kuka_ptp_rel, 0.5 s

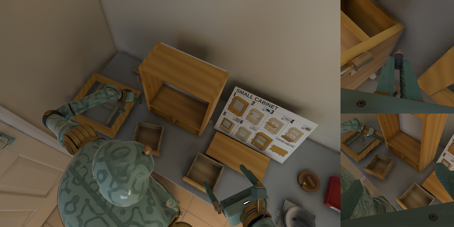R joints 82 78 -12 131 -76 98 -26, 277 -223 551, 37 73 -58, 91 -42 5, 110. L joints -17 58 9 120 78 -62 66, 411 369 99, 54 -29 -79, -35 77 -53, 10. Torso joints 358. Base. Camera 110 -162 1181, 31 28 -91, 67 -74 -1

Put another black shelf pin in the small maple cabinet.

R: PTP_REL {A1 -0.31, A2 0.19, A3 0.18, A4 0.11, A5 0.16, A6 -0.20, A7 -0.05}
L: PTP_REL {A1 7.17, A2 -11.15, A3 -7.88, A4 8.61, A5 -3.59, A6 5.58, A7 6.70}
L: GRIP(0.3)
